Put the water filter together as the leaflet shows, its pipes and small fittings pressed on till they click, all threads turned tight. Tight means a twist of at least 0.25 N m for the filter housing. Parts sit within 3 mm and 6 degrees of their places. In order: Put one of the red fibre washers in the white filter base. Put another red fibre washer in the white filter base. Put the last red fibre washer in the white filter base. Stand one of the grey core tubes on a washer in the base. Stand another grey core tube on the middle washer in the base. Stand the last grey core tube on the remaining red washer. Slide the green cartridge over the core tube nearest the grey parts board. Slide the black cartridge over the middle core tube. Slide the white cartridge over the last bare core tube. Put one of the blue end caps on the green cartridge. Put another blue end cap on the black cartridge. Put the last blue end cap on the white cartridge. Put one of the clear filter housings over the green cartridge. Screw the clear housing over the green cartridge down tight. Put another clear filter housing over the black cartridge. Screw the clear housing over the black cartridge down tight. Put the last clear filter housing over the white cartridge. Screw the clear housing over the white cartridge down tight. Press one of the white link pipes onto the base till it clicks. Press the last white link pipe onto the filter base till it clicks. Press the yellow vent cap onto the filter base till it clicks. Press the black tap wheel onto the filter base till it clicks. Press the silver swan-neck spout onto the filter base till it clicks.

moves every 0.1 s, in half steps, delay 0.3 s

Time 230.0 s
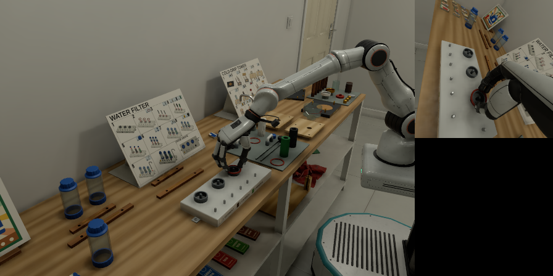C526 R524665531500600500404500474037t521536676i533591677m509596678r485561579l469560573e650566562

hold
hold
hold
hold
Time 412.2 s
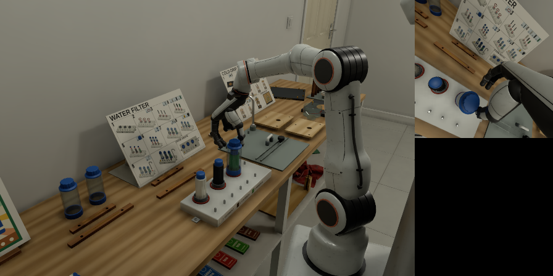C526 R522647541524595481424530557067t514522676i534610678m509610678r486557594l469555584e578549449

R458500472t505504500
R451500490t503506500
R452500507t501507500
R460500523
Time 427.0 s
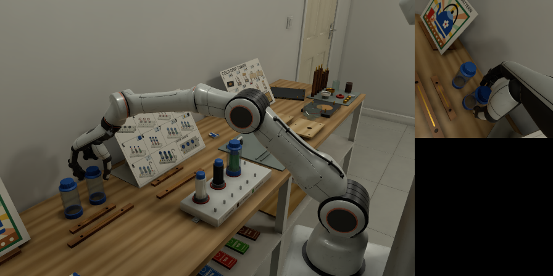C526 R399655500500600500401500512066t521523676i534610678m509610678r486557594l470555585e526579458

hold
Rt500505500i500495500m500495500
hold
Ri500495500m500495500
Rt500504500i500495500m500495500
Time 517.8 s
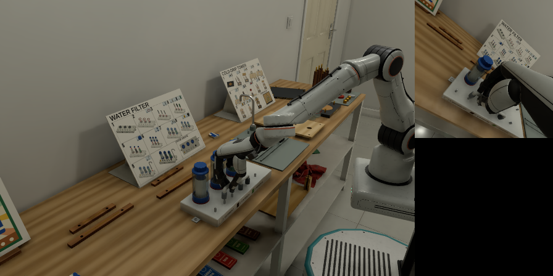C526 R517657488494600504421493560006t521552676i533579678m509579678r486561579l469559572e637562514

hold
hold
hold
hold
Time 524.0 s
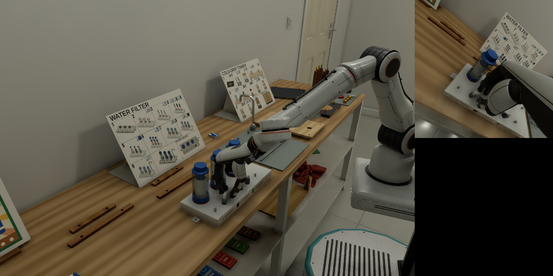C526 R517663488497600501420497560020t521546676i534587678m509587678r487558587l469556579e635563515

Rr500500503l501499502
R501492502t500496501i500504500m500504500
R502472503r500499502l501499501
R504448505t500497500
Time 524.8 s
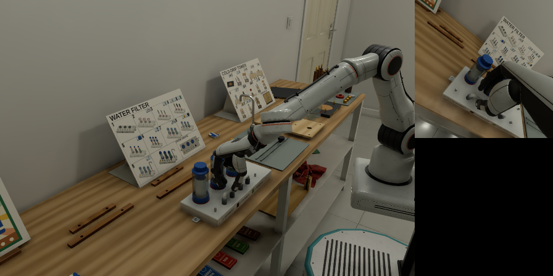C526 R517655489497600501420497560027t521543677i534591678m509591678r486557594l470555585e637562515

R510398558500492500500
R512422587500490497500
R513454609500488497500
R515478620500486500500
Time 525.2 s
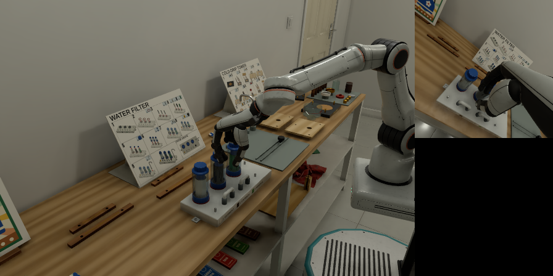C526 R518632493497600501418497558027t521543676i534591678m509591678r486557594l470555585e642558519

R518498625500486500500
R518508625500486500500
R517516623500484500500
R516520622500484500500
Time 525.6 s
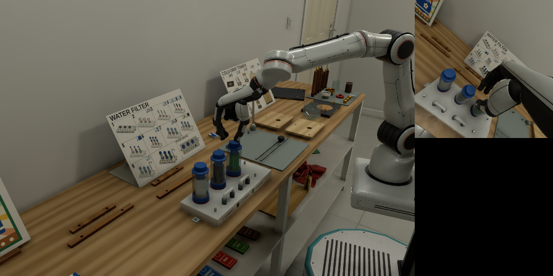C526 R520624517498600500413498549027t521543676i534591678m509591678r486557594l470555585e651552529

R517522623500486500500
R518522625501486502500
R518522625503484500500
R517522623502484499500
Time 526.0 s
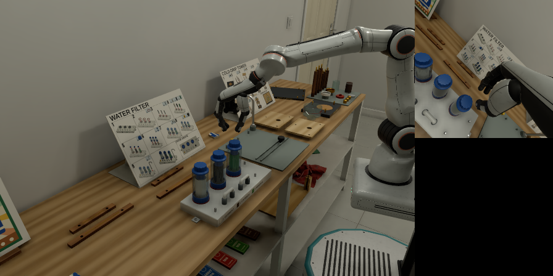C526 R523628543499600500408499538027t521543676i534591678m509591678r486557594l470555585e658550536

R516524622500486500500
R517528623501486502500
R518536618503488500500
R518546615502488499500
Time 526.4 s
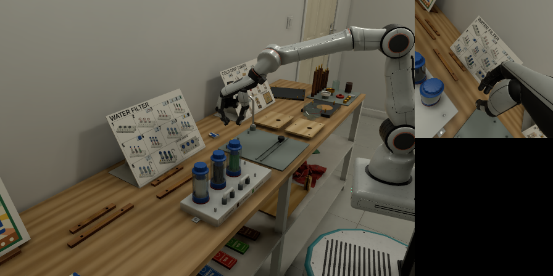C526 R526634573500600499403500525027t521543676i534591678m509591678r486557594l470555585e657550544

R516558602500490500500
R513568589501492502500
R511574567503494500500
R509574544
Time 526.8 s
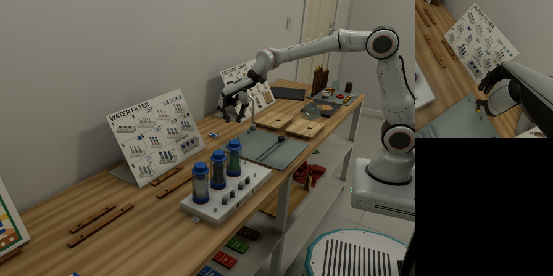C526 R529643595500600499401500516027t521543676i534591678m509591678r486557594l470555585e653552550

R506570524
R504560512
R502544503
R502532499
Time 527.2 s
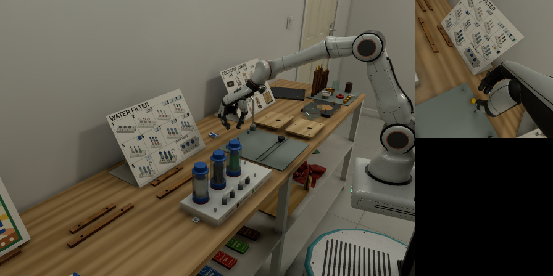C526 R530659609500600499401500512027t521543676i534591678m509591678r486557594l470555585e646557559

R503516498
hold
R502496499
hold
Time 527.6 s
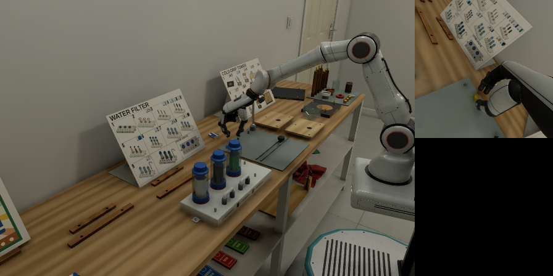C526 R530668610500600500401500513027t521543676i534591678m509591678r486557594l470555585e643559562

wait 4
R500498497
hold
hold
R500500500
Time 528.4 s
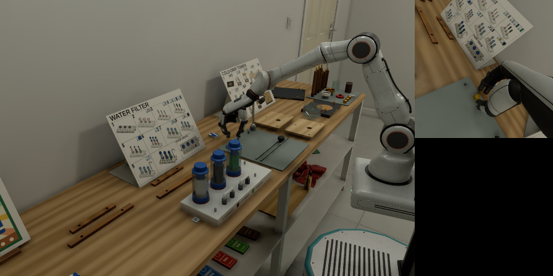C526 R530668610500600500401500513027t521543676i534591678m509591678r486557594l470555585e642559562

R499508498
R496516495
R499522496
R500524497
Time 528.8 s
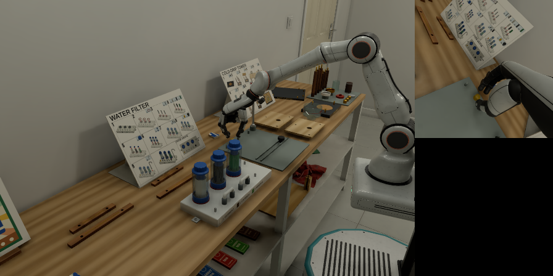C526 R530668609500600500401500513027t521543676i534591678m509591678r486557594l470555585e642560562

R502520499
R503514500
R503506500
hold
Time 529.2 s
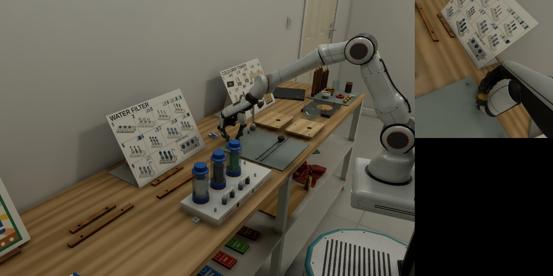C526 R529673609500600500401500513027t521543676i534591678m509591678r486557594l470555585e640561562

hold
Rt500503500i500496500m500497500
Rt500505500i500494500m500495500
Ri500494500m500495500
Rt500504500i500493500m500495500
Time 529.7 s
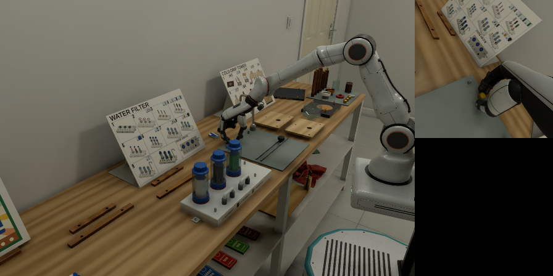C526 R529675609500600500401500513027t521543676i534591678m509591678r486557594l470555585e640561563

Rt500504500i500494500m500495500
Ri500493499m500495500
Rt500499500i500493499m500499499
Rt500506498i499496498m500497498r500500499l500500499
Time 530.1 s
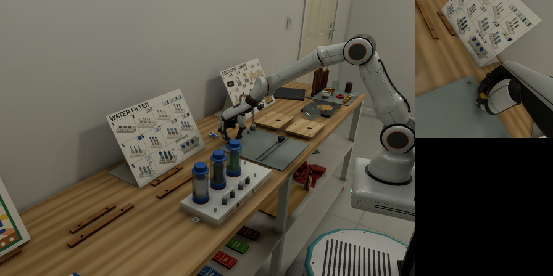C526 R529675609500600500401500513016t522548676i534584679m509585678r486557594l470555585e640561563

Rt501514496i498495498m499495497r500500496l500501497
Ri498497498l501501496
Rr500500496l501501496
Ri499495498m500494498r500500496l501501496
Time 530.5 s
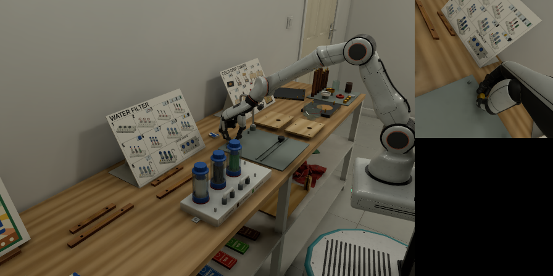C526 R529675609500600500401500513012t521547677i534578678m509582678r486557594l470555584e640561563

Ri499494498r500500496
Rr500501496l500501497
Rr500501496l500501497
R500496500
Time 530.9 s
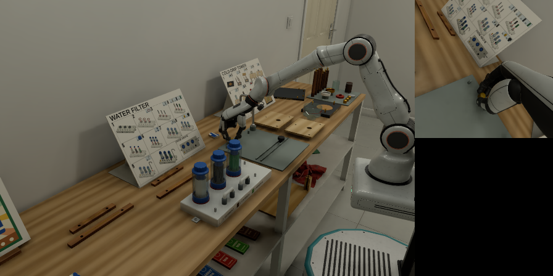C526 R529675609500600500401500513010t521550676i533579678m508582678r486557588l470557579e640561563

R500482500r500501496l500501497
R502464499
R503442500
R502424499498498501500r499502498l500501498
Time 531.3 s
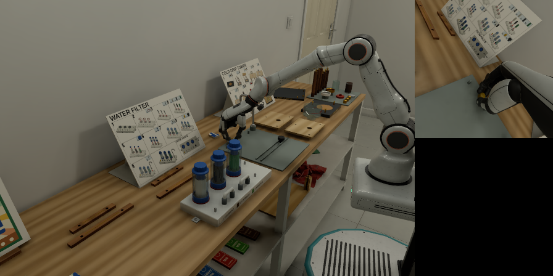C526 R529675609500600500401500513010t521550676i534579678m509582678r486558583l470558575e640561563

R498400491498494501500t502512496
R497388477499488498500t502514496i499494498m500493497
R492390451500478497500t502516495i498493498m500492497r500502499
R486400423500470500500i498492498
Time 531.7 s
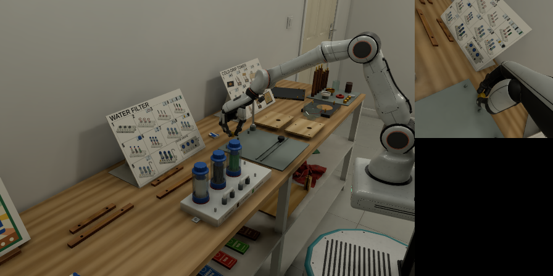C526 R529661608499600500401499512010t521550676i534579678m509582678r486559580l469559573e645557559

R480422399500466500500i498492497m499491496
R479442385499464498500
R476460374499460498500
R476474372497458500500
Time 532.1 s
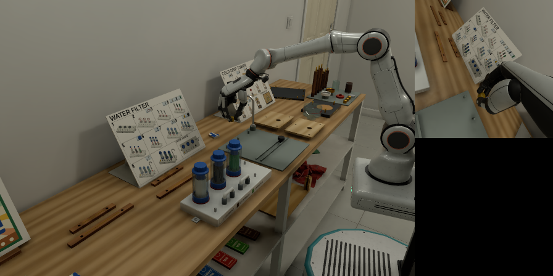C526 R528641598499600500400499497009t522550676i534579678m509582678r486561579l469560572e649555555

R477484369497456500500
R477488369497454500500
R476490367497454500500
R477490369497454500500
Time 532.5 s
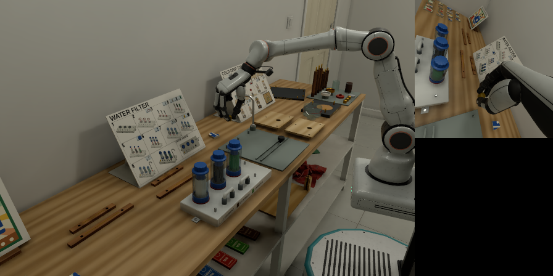C526 R523631573499600501405500469009t522550676i534578678m509582678r486561579l469560572e648554550

R477490366497454500500
R478490368497454500500
R476490367496454501500
R477492369496456501500
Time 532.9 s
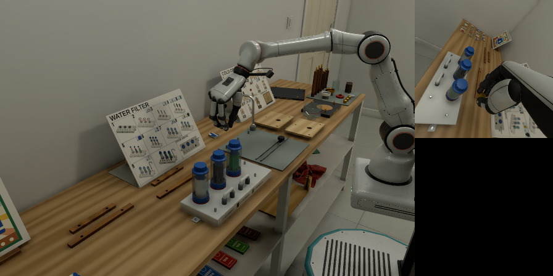C526 R518629544500600501421501439009t522550676i534579678m509582678r486561579l469560572e641556546

R477496369497458500500
R477502369497458500500
R478516370497462500500
R479532375497464500500
